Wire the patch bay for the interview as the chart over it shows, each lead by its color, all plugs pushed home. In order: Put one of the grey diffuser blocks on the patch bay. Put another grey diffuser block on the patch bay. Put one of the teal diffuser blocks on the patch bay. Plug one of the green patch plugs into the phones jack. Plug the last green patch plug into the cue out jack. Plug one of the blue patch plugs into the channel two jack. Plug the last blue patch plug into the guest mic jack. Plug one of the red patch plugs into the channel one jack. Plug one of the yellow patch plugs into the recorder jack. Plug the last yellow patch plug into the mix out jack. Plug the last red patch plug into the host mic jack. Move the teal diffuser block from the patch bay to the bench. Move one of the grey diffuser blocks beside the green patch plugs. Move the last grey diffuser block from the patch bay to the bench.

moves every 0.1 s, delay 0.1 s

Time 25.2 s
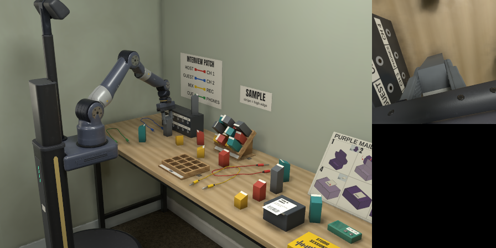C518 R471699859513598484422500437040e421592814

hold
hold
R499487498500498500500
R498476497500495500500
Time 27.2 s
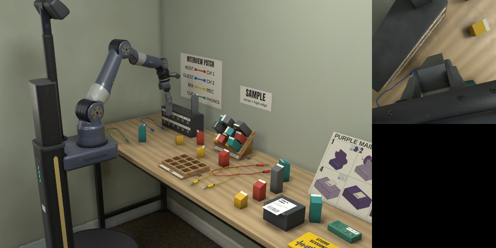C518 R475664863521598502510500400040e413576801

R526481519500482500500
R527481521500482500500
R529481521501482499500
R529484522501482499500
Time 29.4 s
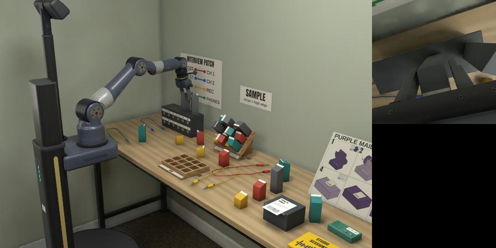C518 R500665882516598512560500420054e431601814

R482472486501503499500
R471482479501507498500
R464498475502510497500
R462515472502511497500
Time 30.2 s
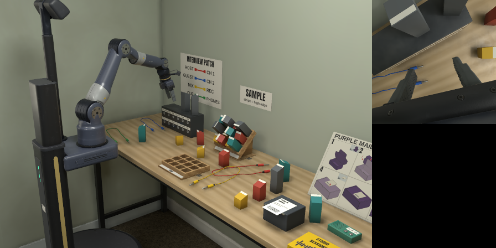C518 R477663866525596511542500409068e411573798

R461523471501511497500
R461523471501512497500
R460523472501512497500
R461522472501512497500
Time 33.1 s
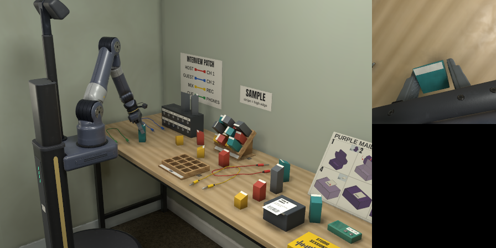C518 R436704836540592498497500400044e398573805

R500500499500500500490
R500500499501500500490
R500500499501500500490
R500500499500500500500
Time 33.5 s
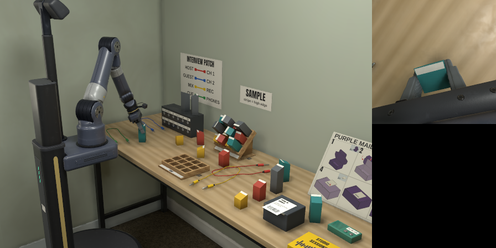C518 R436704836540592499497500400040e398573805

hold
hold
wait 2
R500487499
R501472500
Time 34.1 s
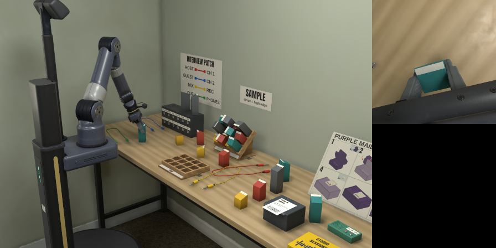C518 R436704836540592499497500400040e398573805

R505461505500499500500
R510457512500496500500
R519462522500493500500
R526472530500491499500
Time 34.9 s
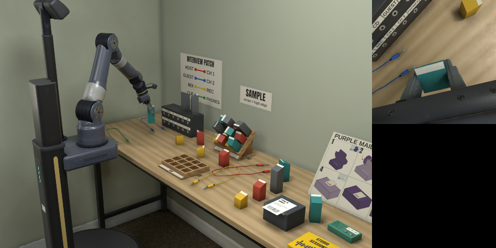C518 R451678854539592506516499401040e398567796

R532482538501488499500
R531482538501488500500
R531483538500488500500
R531483537500488499500
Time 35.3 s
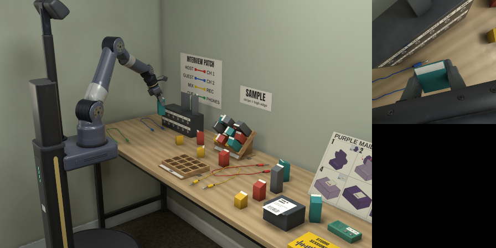C518 R465671872537592513533500406040e405573802

R531483537501488499500
R530483537501488500500
R531484538501488500500
R529488535501489499500
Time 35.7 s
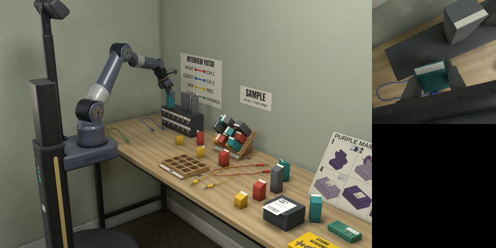C518 R478664889534592520550500414040e413583811

R519505523501492499500
R508521510
R502521502
R500513499
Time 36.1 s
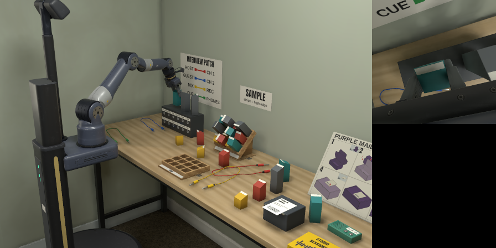C518 R487666900532592524560500420040e420595818

R500506498
hold
hold
R500500498500500500515
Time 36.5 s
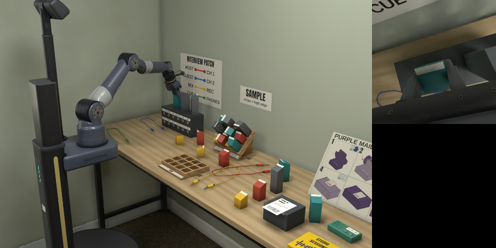C518 R487670900532591524560500420040e420596818

hold
hold
hold
hold
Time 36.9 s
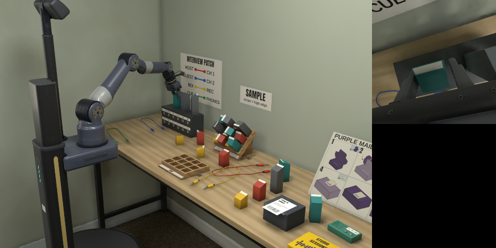C518 R487670900532592524560500420055e421596818

hold
R496487496
R490474492
R481470485500505500500
R473476478500510501500
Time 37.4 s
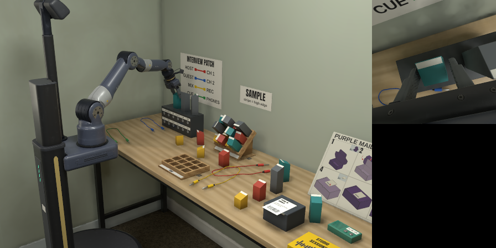C518 R486667899532591524560500420055e419592816

R469491476500514501500
R470506475499517501500
R470514475499518501500
R470514475499519501500
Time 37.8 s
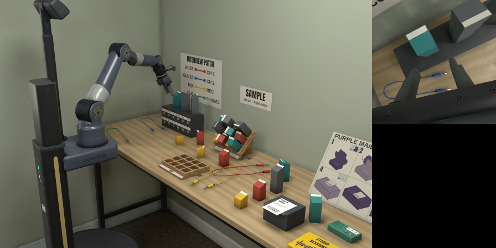C518 R473661889536592517543500410055e410581810

R469514476499518501500
R470515476500518501500
R469515475500519501500
R469514475500518501500
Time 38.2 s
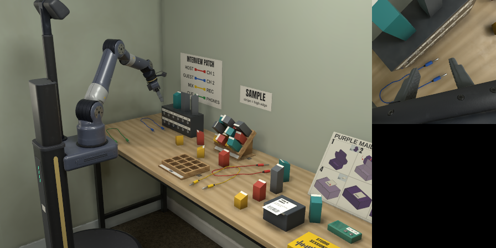C518 R459668878538592506516500401055e403576807

R469515475500518501500
R470514476500518501500
R469515475499519501500
R469515475499518502500
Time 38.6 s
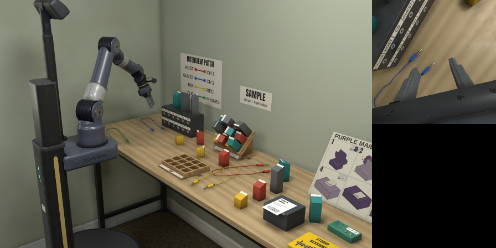C518 R446674868538592496488500401055e397573806

R470514476500518502500
R470514477501518501500
R469515476500518501500
R468515476500518501500
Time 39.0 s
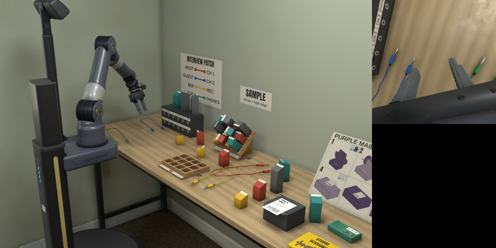C518 R432681858534593486461500408055e392571805

R469515476500518501500
R469515476500518501500
R468515476500518501500
R469514477500518501500
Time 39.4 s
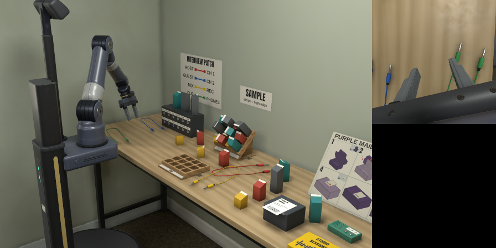C518 R420687849529593478440500420055e388571805

R469514476501519501500
R468515476501519501500
R469515477500518501500
R471515479500516501500
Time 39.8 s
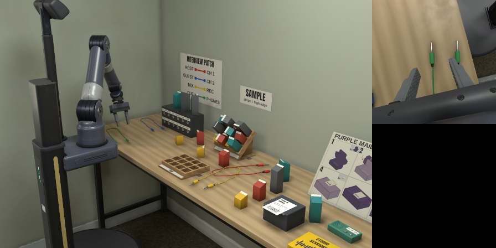C518 R404695837520594471418500443055e385571806

R479517484500512501500
R489517491501507501500
R495511496
R499503498
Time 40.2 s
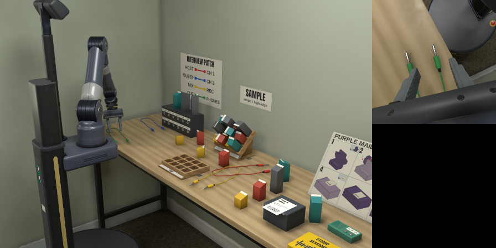C518 R395702831514594469409500460055e382573809

R500500499500500500500
hold
hold
R501510498500500500486
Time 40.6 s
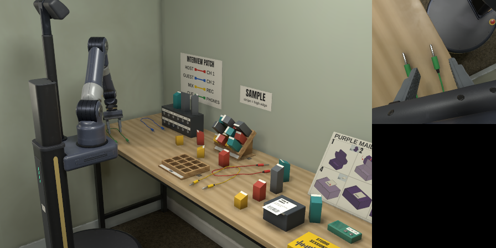C518 R394703831514594469408500460055e382573810

R502521497
R501526498
R501526498
R501521498
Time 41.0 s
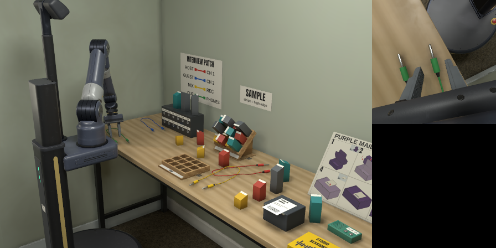C518 R394711830513594468408500460041e383578816

R500515499
R500507499
R500502499
hold
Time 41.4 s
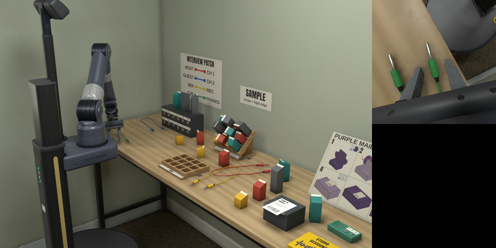C518 R394718830514594468408500460041e384583821

hold
R500501499500500500460
hold
hold
hold
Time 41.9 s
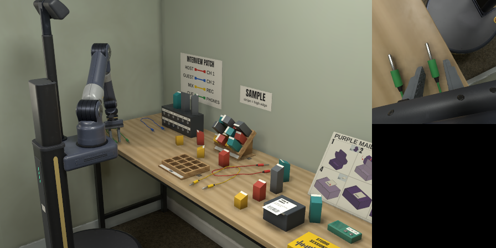C518 R394718830514594468408500460035e383583821

hold
hold
hold
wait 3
R501487499
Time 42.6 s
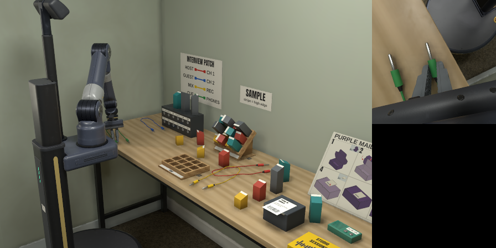C518 R394718830514594469408500460013e383583821

R503475499500499500500
R512471501500493500500
R521474504500487500500
R527483506500484500500
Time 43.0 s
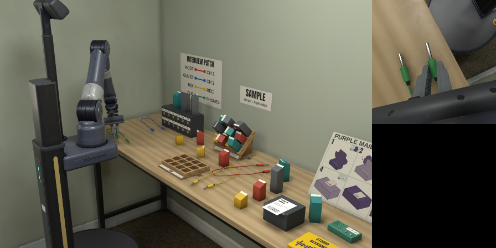C518 R397710830515594469410500456013e384577815

R529493506500482500500
R530498507500481500500
R529499507500482500500
R529499506500482499500
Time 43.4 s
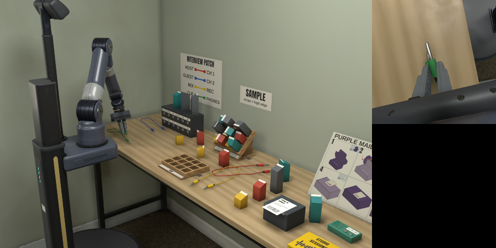C518 R409705833522594474425499434013e388575811

R528499506501482499500
R529498506501482500500
R529498507500483500500
R529498507500482499500
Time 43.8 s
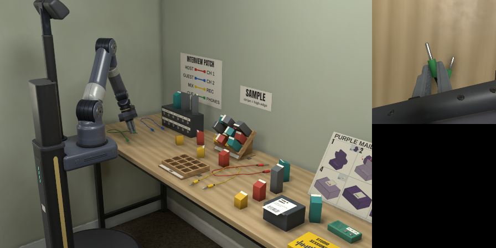C518 R422705837528594481446499416013e393575810

R528499507501482499500
R528498507501482500500
R528498506500482500500
R528498506500483500500
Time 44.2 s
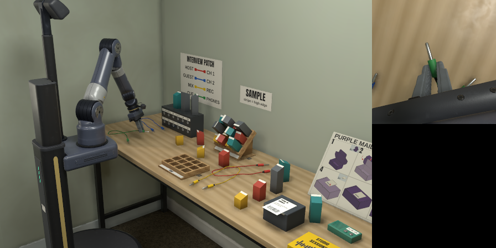C518 R434705840532594490471500404013e399575808

R528498507500483500500
R528498507501482500500
R527499507501482499500
R527498507500482499500
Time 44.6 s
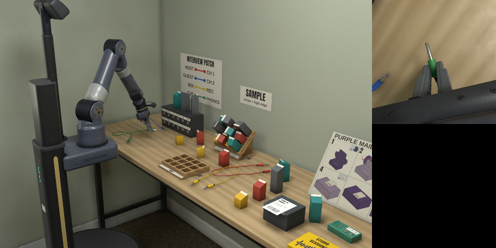C518 R447704843533594499498500400013e406576806

R527498507500482500500
R527498506501482500500
R528498507501482500500
R527498507500482500500
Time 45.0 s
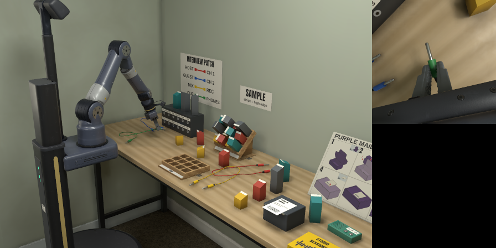C518 R457704847532594507522500402013e412578804

R526499506500482499500
R526498506500482499500
R526498507500483500500
R522503508500489500500
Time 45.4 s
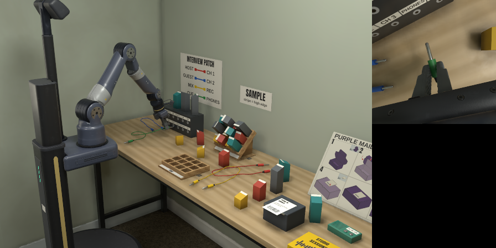C518 R471703850529594517551500414013e419581803

R517506508500494499500
R509504505
hold
hold
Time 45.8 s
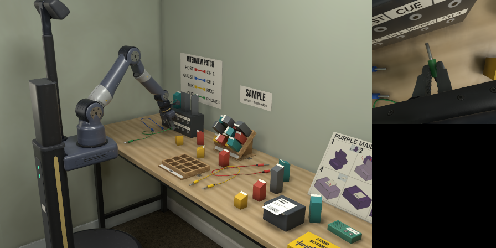C518 R478705854527594520560500420013e424585804

hold
R504509502500500501500
R509517506
R512515508
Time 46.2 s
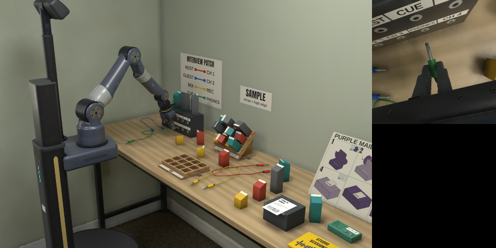C518 R479707854526594520560500420013e425586805

R513507509
R511502507
R508500505
R504499503
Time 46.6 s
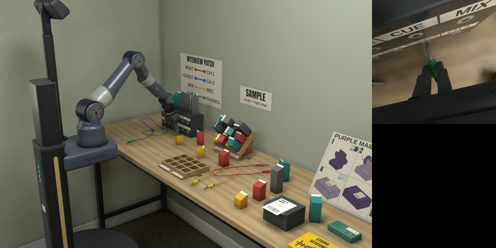C518 R484711858526595520560500420013e429592808

hold
hold
hold
R504499502
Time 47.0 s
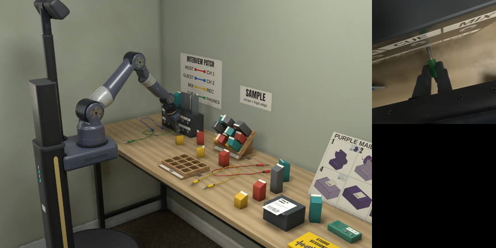C518 R486711859526595520560500420013e430593808

R508499505
R510499507
R511499508
R510499507
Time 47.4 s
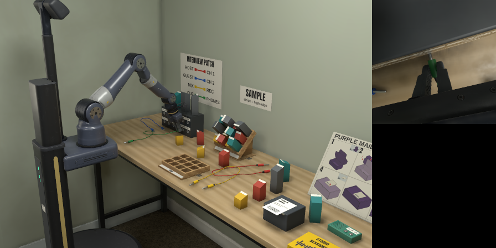C518 R488711861526595519560500420013e431595809

R511499508
hold
hold
R501499500
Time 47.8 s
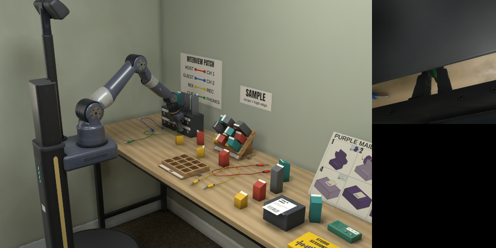C518 R490711862525595519560500420013e432597810

R498499498
R497499497
hold
hold
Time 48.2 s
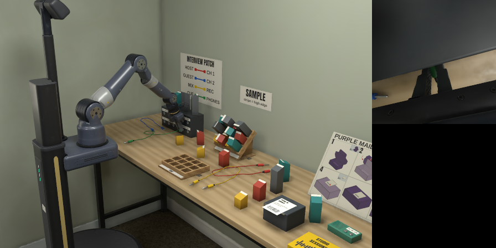C518 R490711862526594520560500420013e431596809

R497498497500500501521
hold
hold
R500499499
hold
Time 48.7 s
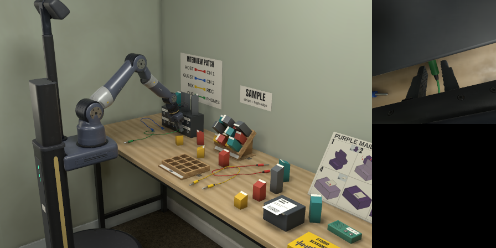C518 R489711862526595520560501420031e431596809

hold
hold
hold
R496485497500499500506
R491473494500498500500
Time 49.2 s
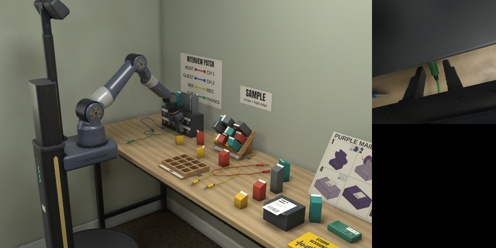C518 R490711862525595520560501420034e431596809

R486472492500492500500
R483480492500485500500
R483488493500481500500
R484495494500481500500
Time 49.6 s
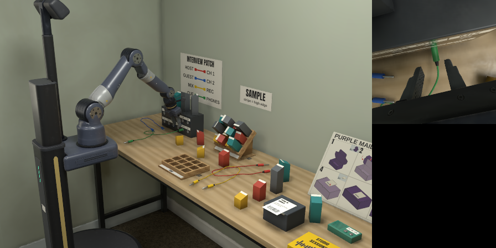C518 R485702860524595522567500426040e426587804

R484498495500482500500
R484499495500481500500
R484499495501481500500
R485499495501481500500
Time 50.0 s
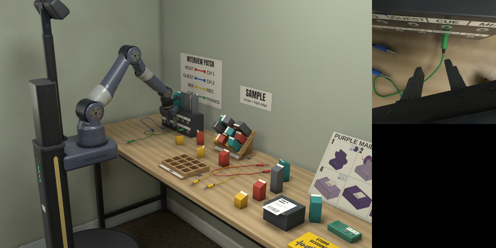C518 R477700857515595529588500452040e425583801

R485499494500481500500
R484499494500481500500
R484499494500481500500
R484499494500481500500
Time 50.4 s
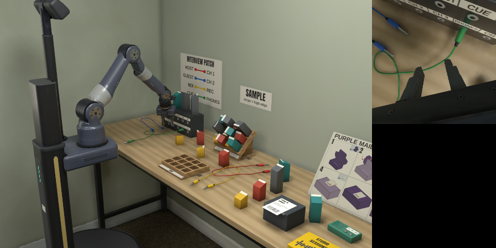C518 R470700855506594532598501479040e424581799

R484499494500481500500
R484499494500481500500
R483499494500481500500
R484499494501482500500
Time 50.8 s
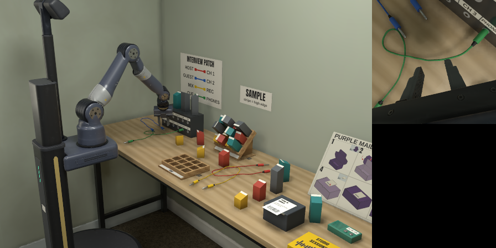C518 R463700853497594533600501509040e424580797

R484499494501481500500
R485499494500481500500
R484499493500481501500
R484499493500482501500
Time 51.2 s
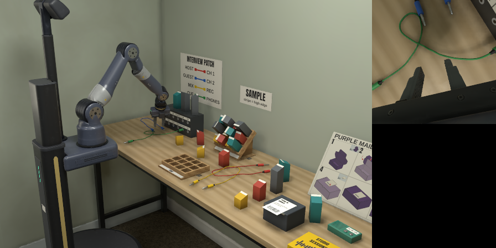C518 R457699851488594532594500533040e423579797

R484499493500481500500
R484499493500481500500
R484499493500481500500
R484499493500481500500
